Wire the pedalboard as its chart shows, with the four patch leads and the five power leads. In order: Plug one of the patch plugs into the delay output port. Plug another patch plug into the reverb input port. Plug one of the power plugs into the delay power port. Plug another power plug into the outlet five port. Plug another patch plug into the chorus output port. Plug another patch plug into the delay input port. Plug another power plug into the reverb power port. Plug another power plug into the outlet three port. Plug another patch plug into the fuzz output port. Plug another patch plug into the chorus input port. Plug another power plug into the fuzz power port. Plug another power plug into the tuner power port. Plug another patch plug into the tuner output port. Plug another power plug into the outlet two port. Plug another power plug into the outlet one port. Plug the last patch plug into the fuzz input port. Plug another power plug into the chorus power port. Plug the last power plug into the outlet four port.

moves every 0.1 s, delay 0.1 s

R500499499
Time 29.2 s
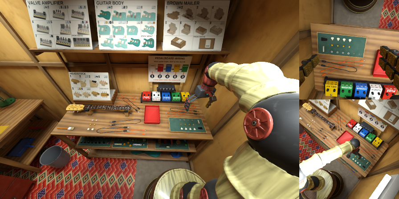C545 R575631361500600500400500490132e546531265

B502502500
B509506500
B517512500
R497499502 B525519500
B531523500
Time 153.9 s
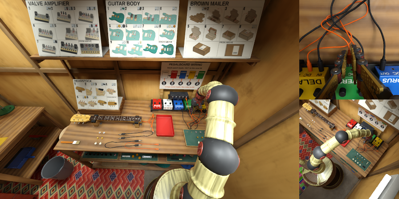C545 R603704409500600503400500502009e571574325

hold
R499498499
hold
R499498499
R499502502
R499506505
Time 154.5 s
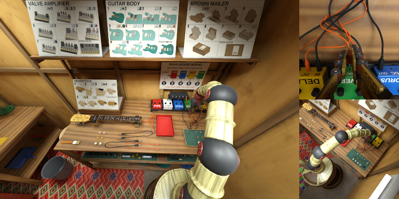C545 R602704409500600504400500502009e571574325

R499506507
R500502508
R500499506
R499497505
R499497505
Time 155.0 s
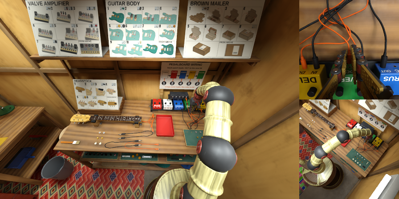C545 R603707413500600504400500502009e571578328

R499498504
hold
hold
R500498501
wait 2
R500498504
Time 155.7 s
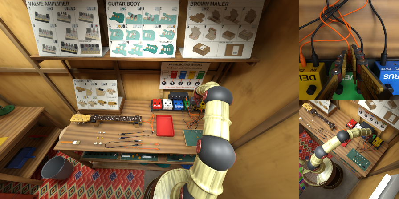C545 R603707415500600503400500502009e571579330

R500498507
R500498510
R500498511
hold
R500498506502500500500
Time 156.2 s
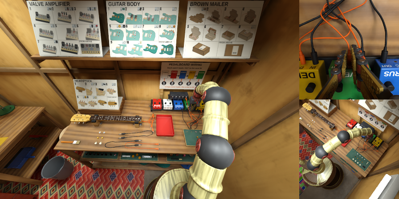C545 R603707417500600502400500502009e572581333

R499498502
R499498498
R499498497
hold
hold
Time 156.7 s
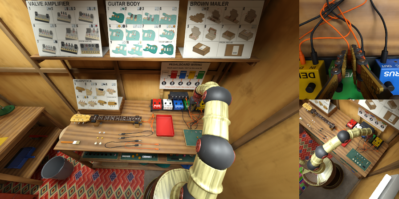C545 R603707416500600503400500502009e571580331

R499497498500500500510
R499497498500500500508
hold
hold
hold
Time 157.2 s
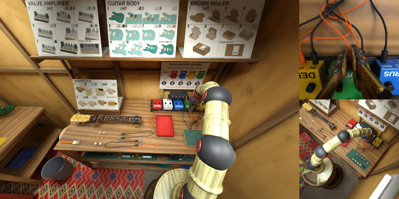C545 R602707416500600503400500502011e571579330

hold
hold
hold
hold
R500484497500500500495
R502470494
